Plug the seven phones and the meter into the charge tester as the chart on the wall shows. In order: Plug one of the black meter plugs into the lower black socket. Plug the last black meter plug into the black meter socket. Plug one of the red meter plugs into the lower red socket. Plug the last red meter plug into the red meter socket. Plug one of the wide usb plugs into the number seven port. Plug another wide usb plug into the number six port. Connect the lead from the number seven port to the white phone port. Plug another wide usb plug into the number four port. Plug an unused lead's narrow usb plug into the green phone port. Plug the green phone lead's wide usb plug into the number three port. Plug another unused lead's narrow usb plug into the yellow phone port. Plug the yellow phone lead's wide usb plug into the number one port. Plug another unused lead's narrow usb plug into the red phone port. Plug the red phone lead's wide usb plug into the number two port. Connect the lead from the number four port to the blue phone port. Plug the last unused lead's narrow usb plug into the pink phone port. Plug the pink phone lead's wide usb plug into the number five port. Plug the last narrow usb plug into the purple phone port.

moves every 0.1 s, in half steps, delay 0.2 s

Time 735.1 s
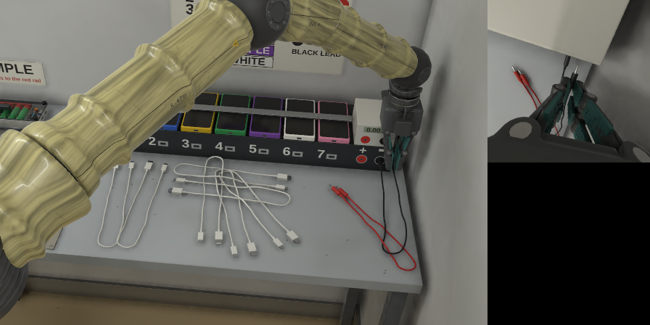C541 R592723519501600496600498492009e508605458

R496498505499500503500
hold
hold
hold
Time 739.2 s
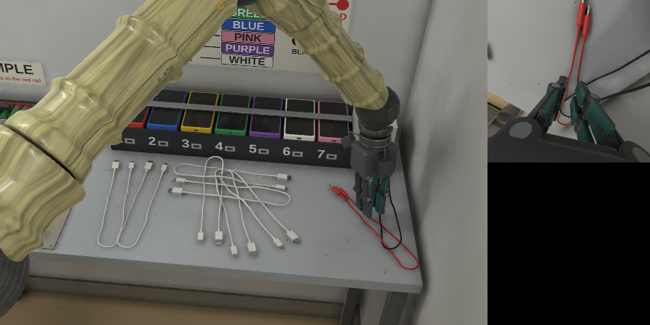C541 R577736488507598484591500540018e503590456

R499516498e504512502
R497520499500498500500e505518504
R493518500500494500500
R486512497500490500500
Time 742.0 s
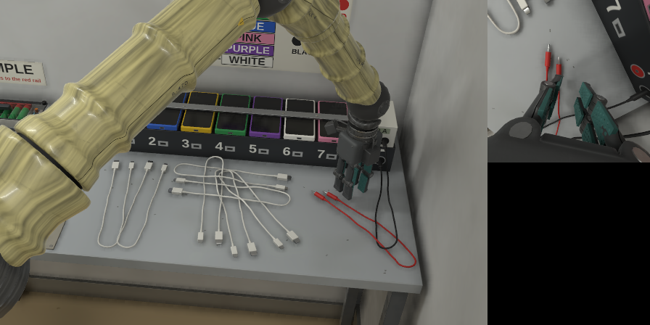C541 R570736508499600502583500556033e510590450

hold
hold
hold
hold
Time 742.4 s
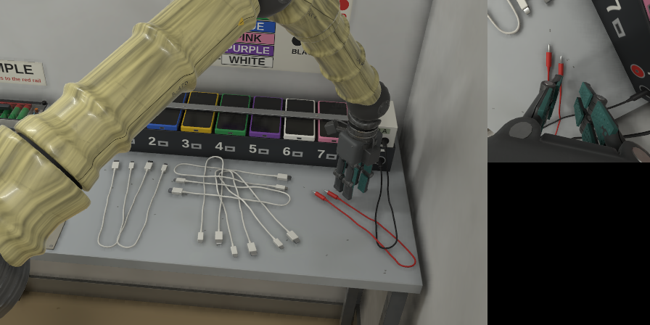C541 R570736508499600502583500556033e510590450

hold
R493498497500488500500
R490498495500476500500
R488498496500472500500
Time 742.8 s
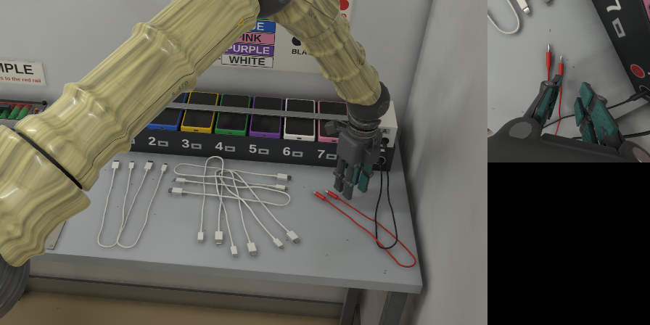C541 R569736508499600502581500559033e510590450

R490498495500472500500
R493498497500482500500
hold
hold
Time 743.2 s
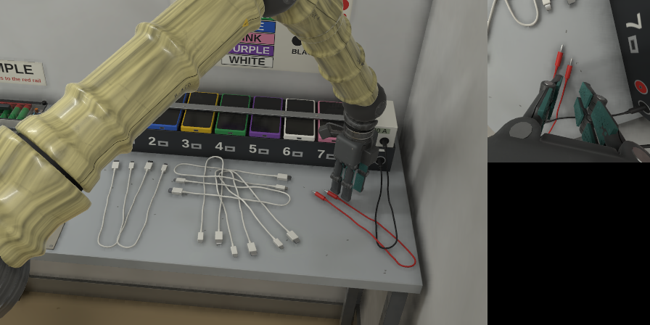C541 R567736507499600502569500573033e512588447

hold
R494508499500500500491
R490518499499498498483
R490530499497496499500
R491532501
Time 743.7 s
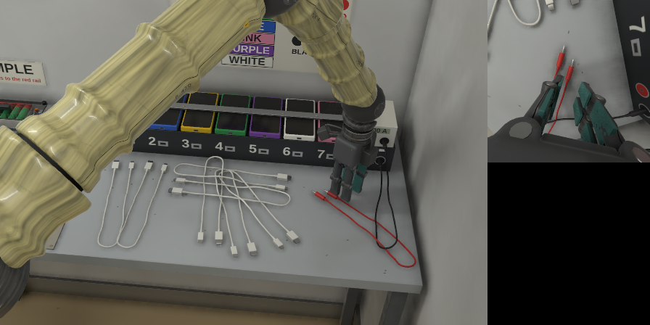C541 R566738507499600501568500573016e512589448

R494528499
R497518499
R500506500
hold
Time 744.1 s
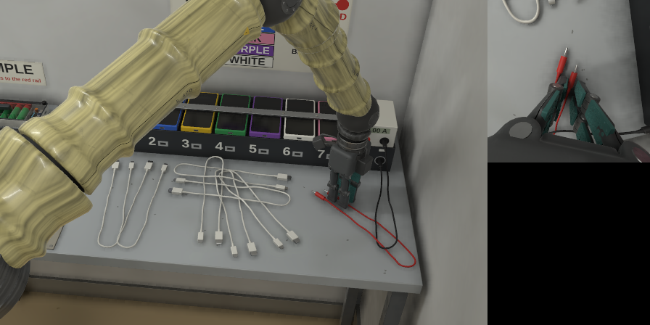C541 R565744507499600500567501574016e512594450

R498500501500500500484
hold
hold
hold
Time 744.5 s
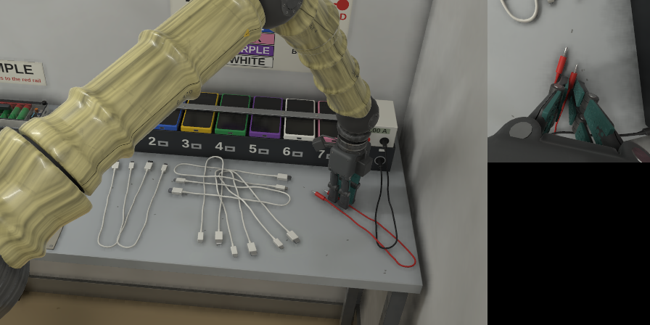C541 R565744507499600500567501574009e512594450

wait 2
R500492500
R501480502500502500500
R506460506500514500500
R515442512500530500500
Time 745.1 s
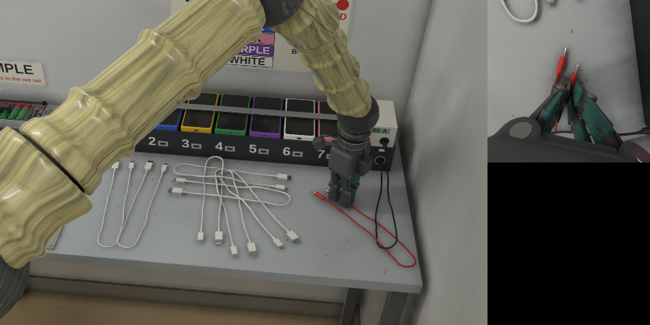C541 R565742507499600500568501574008e512593449

R524428523500550500500
R531422530500566500500
R537424533502574499500e464486525
R538438530502574499500
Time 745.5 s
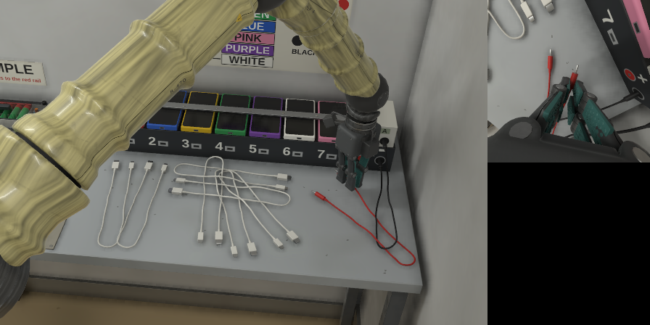C541 R570728511499600501589501546008e508587451

R529474527500562500500
R521510522500546500500
R514544515500528500500
R507564507502514499500
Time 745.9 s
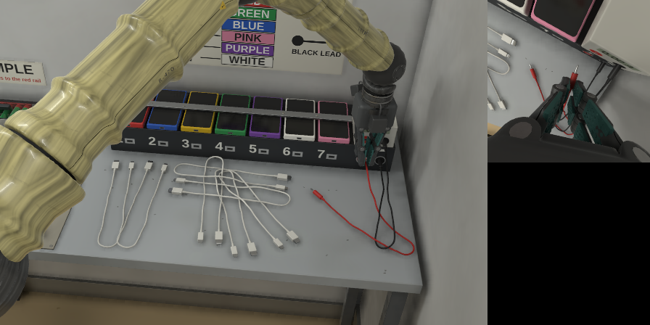C541 R577721517499600501600501501008e503590456

R503564508502508499500
R500550512
R500532512
R500518507
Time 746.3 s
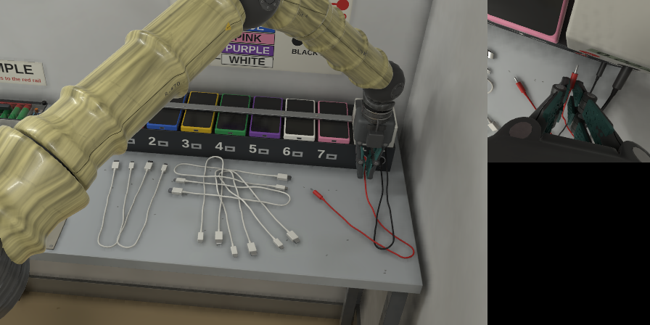C541 R578734519499600502600501493008e505601459

R500504504502502499500
R498500501
R497498499500500500500
hold
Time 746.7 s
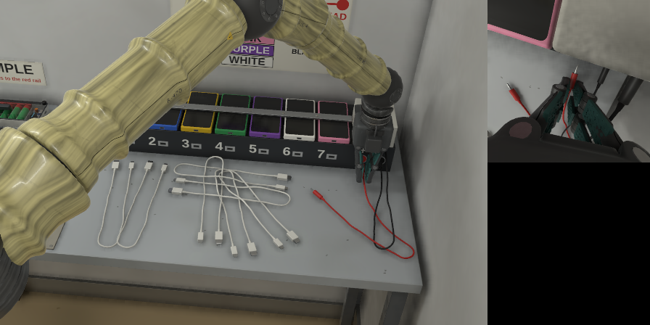C541 R579737521499600502600501492008e506604459

R498500501
R499500506497502499500
R499500510496502500500
R499500513
R501498513
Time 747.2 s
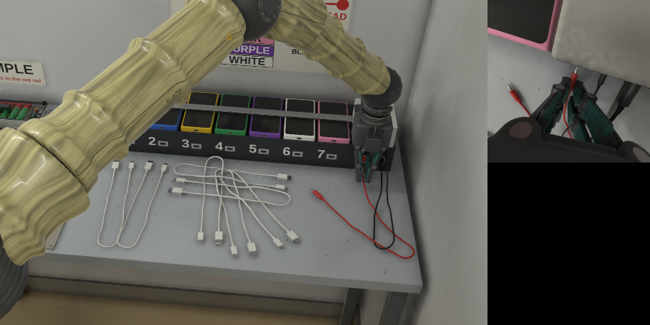C541 R579737522499600500600501492008e505606460

R500498512
R501498513
R500498514
R499498517
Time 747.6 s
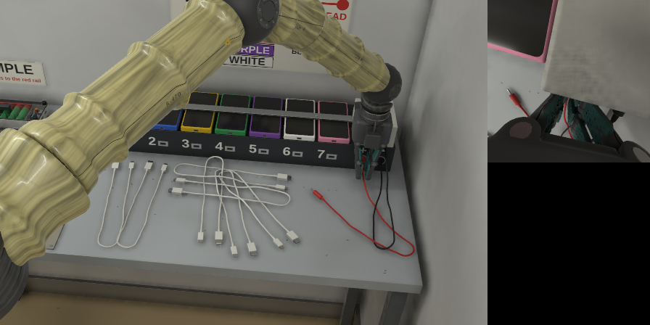C541 R579737524499600500600501492008e505608461

R499498517
R500498519
hold
hold
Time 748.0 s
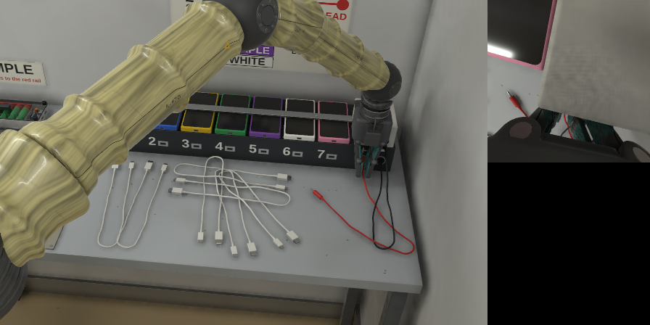C541 R579737525499600499600501492008e505610462

R498500501
R498500497
R498498497
hold
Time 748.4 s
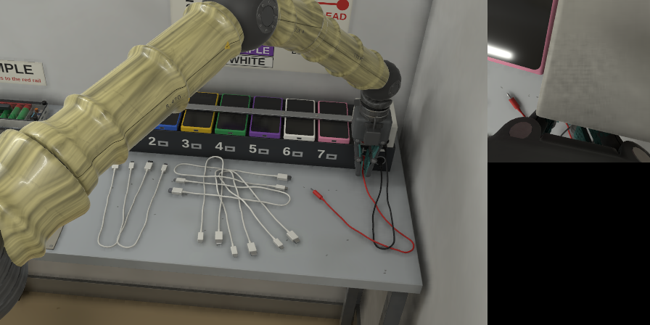C541 R579737526499600500600501492008e505609462

R498498497500500500500
R500498496
R500498496500500500512
hold
R499498498
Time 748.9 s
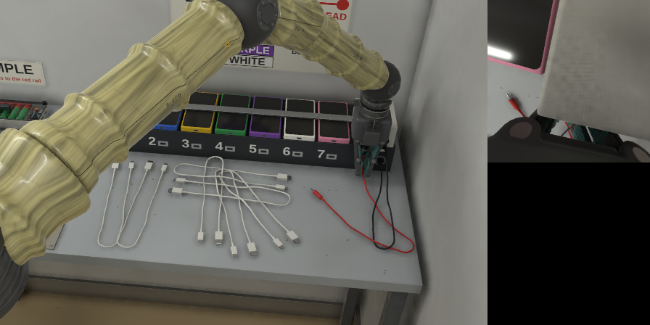C541 R579737526499600500600501492009e505609462

R500490500
R496482498500498500500
R483474485500488500500e487464501
R466474472497474499506e482446497
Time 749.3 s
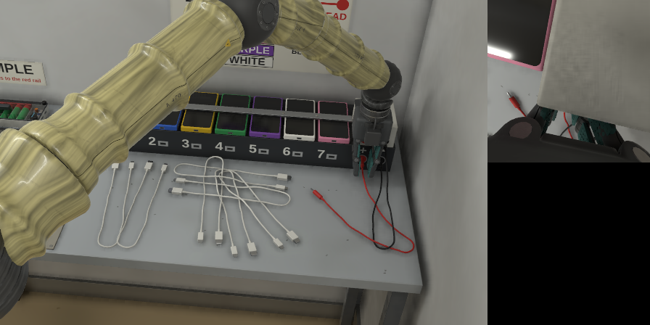C541 R579735525499600500600501492021e505607461

R445482457494454499500e481428488
R427496444494440499506e482424486
R424510439494434499500
R426516443494436499500
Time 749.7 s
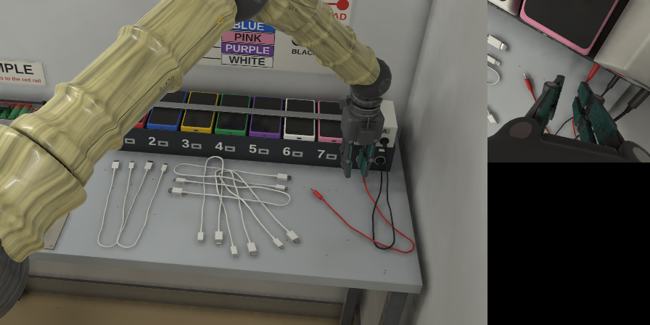C541 R568732517501600498597500523030e501593459

R445516457494452499500
R464512473497470499500
R483506487498486501500
R494502494498496501500
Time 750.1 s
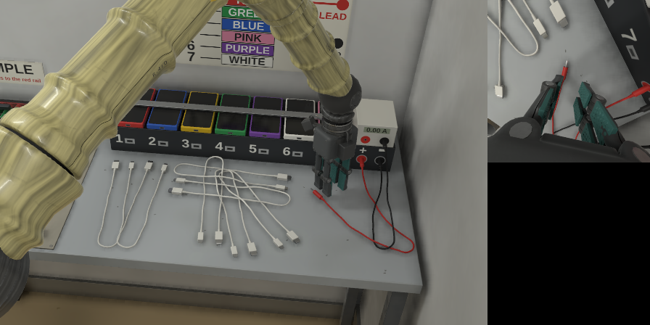C541 R556735507503600496583499556030e499584456

hold
hold
R497508502500502500495
R496518500500502500488
R494530499500502500500
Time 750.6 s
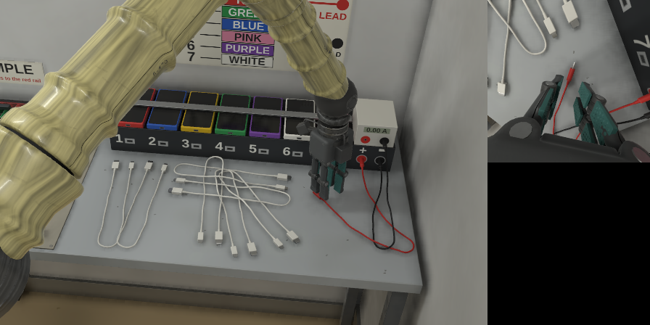C541 R556736507503600496582500558030e499584456

R496534500
R498528501
R498516501
R497506499
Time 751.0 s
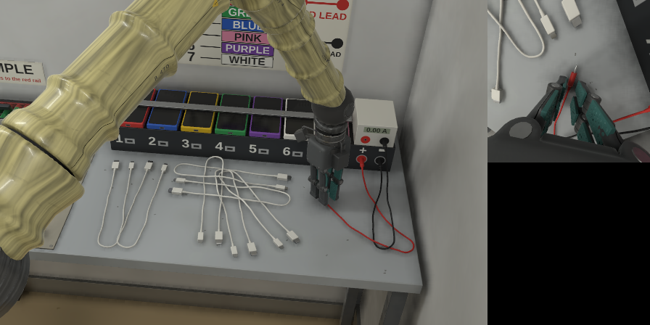C541 R555742507503600496582500557018e500589458

hold
R499500498500500500481
hold
hold
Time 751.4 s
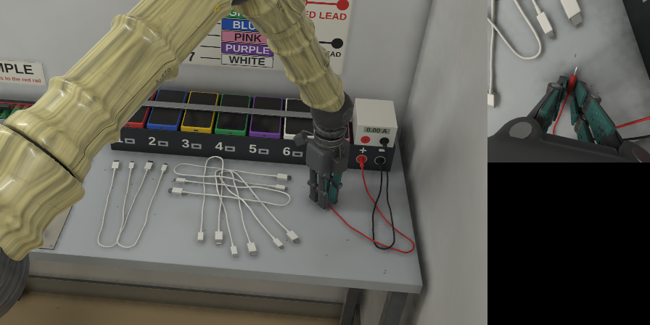C541 R555743507503600496582500557018e500590458

hold
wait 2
R500490500500502500500
R504480502500504500500
R515460509500512500500
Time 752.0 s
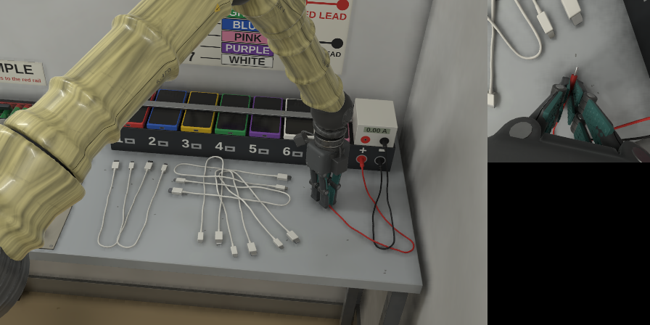C541 R555743506503600496582500557008e500589458

R528444515500524500500
R547432525500540500500e487492506
R563426536500554500500
R571430541500558500500
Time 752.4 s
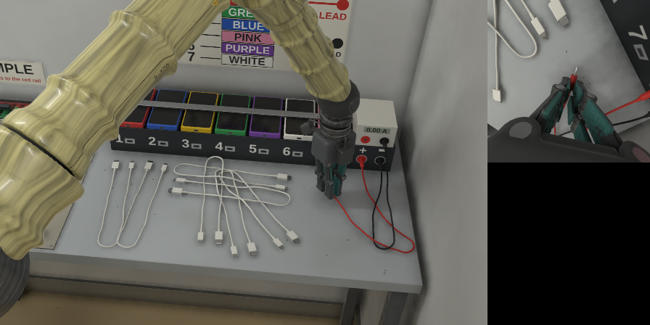C541 R559734509502600496589500545008e498586458

R569444539500556500500
R556468533500548500500
R541492528500536500500
R524506523502520499500
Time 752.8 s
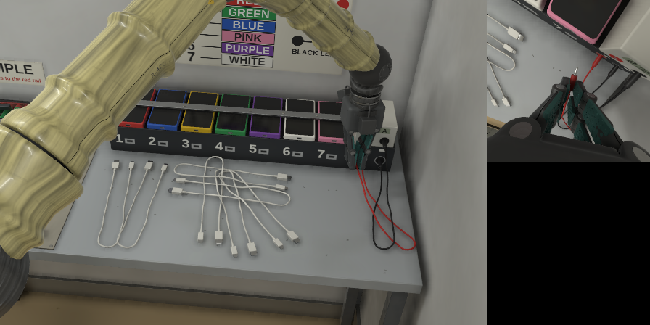C541 R574721517499600495600501505008e499592460

R510510515502508499500
hold
hold
R501498497
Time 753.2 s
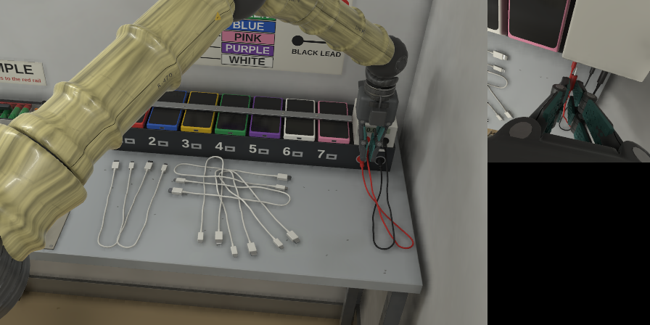C541 R579722521498600495600501491008e501598461

R500500500
hold
hold
R499498506
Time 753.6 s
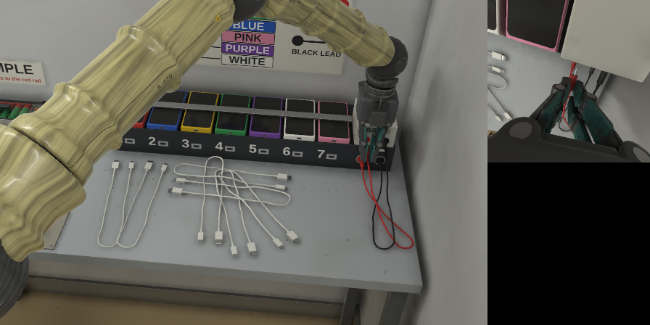C541 R579722521499600495600501492008e501598461

R499496513497500499500
R500498514
R500500514
R500500512
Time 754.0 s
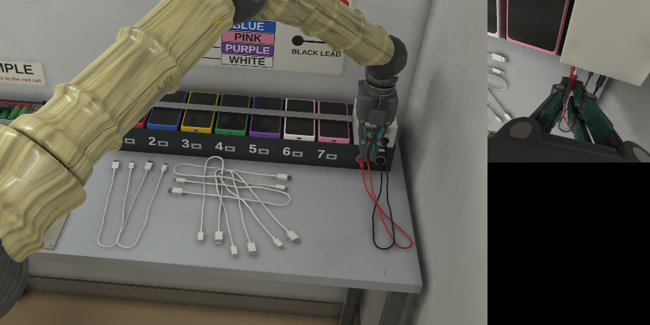C541 R579721523499600494600501492008e501600462

R500498512
R500498514
R502498518
R501498516
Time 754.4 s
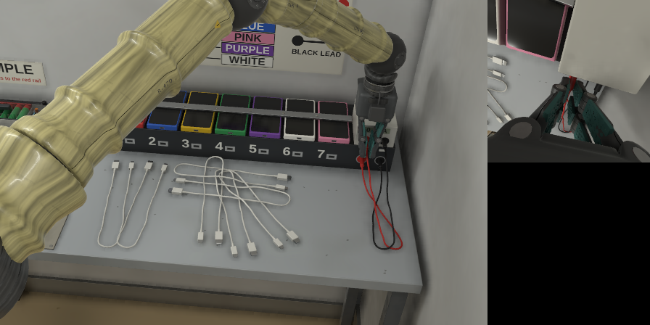C541 R579722525499600493600501492008e501602462

R500498519
hold
hold
R499498503
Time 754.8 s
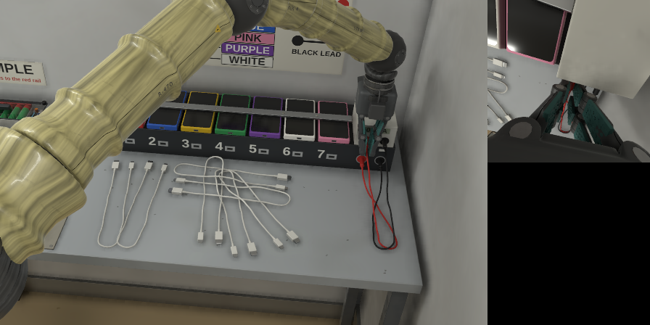C541 R579722527498600493600501492008e501604463

R499498498
R498498497
hold
R500498496
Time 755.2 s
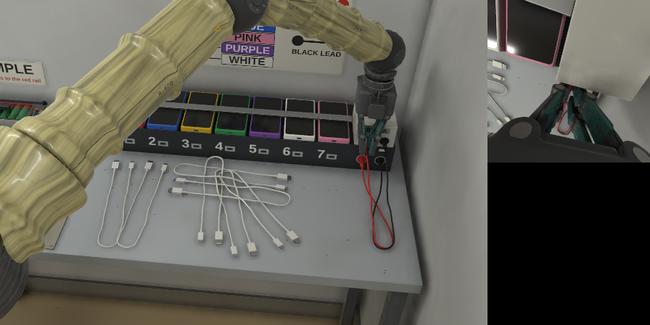C541 R579722527499600494600501491008e501603463

hold
R500498496500500500512
R499498498
R500498500
R499492503
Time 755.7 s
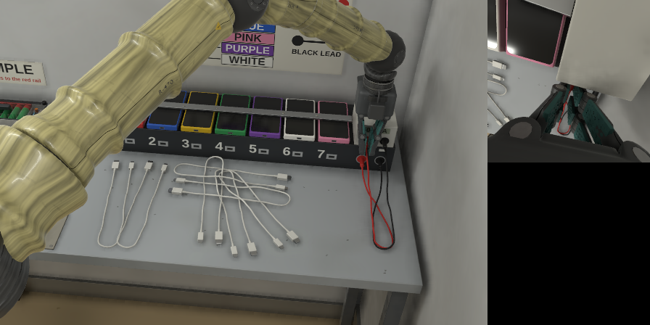C541 R579722527499600494600501491015e501602462

R496486500500502500500
R485476498500510500500
R469474496500524500500
R448484497500544500503e452466518
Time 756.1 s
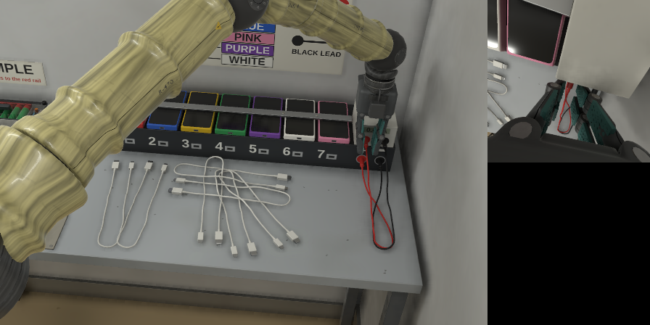C541 R579720527499600494599501490021e500600462

R430502497500560500505
R416518498500572500500
R411530497500580500500
R410536495500582500500
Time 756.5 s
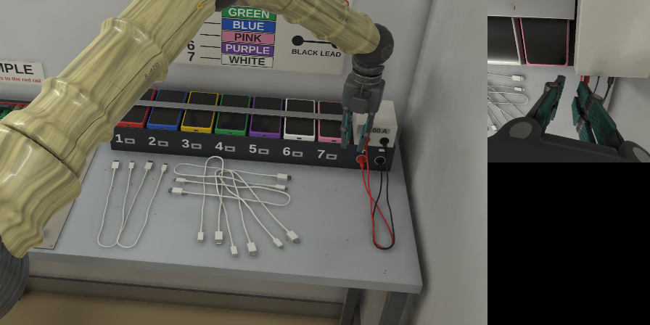C541 R567718526497600495589501455026e488593467

R409538498500582500504
R407540499500584500500e420502534
R407538499500582500500e417506533
R415536499500574500500e425508528
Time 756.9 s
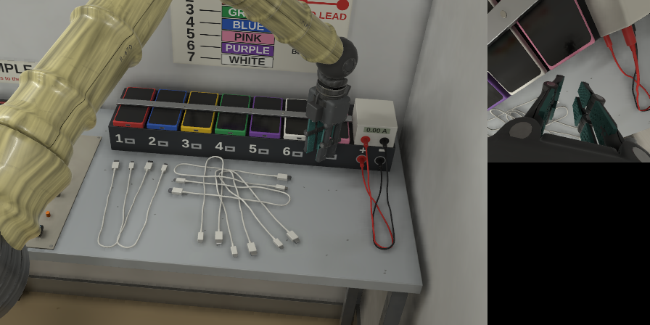C541 R547727526495600498546501411030e472592474

R425532500501566502500e438508522
R445524499501550502500
R466514498498530501503
R486506500498514501500
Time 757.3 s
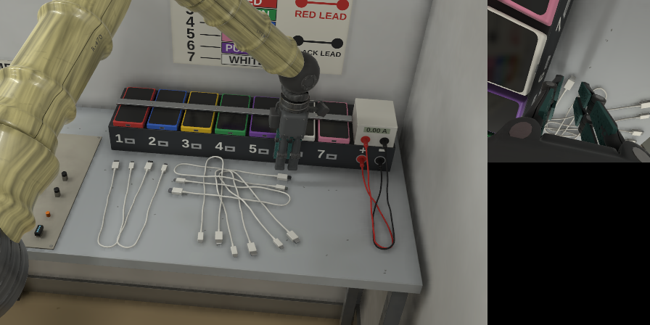C541 R530734525494600501495501400030e458593479

hold
hold
hold
hold
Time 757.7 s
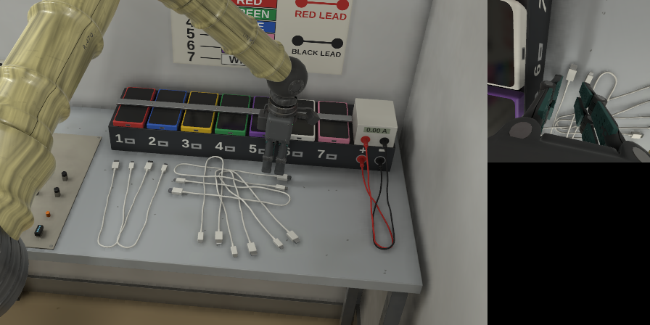C541 R527735525494600501485500401033e457593479

hold
R500510500502502499496
R501522502501502497492
R501532502499502498500
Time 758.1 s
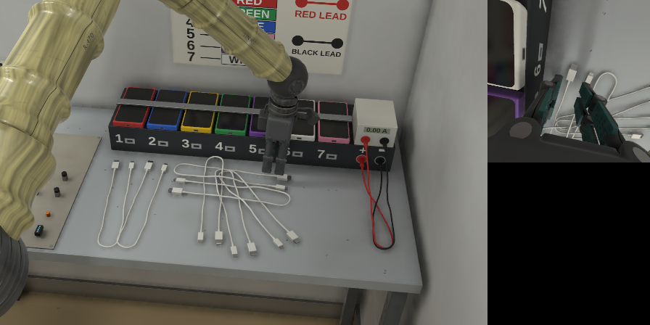C541 R527736525494600501484500401029e457594479

R501536502500502500500
R501530502502502499500
R500518500
R497508502
